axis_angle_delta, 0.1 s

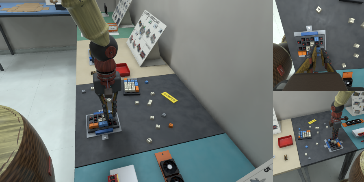R 439 109 72, 1 -1 -100, 99 -13 1, 14. Camera 349 -346 552, 31 72 -62, 93 -37 5

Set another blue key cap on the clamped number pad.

position: -0.4 0.3 -0.5; rotation: 0.13 0.22 0.97 2.1; gripper: 1.0
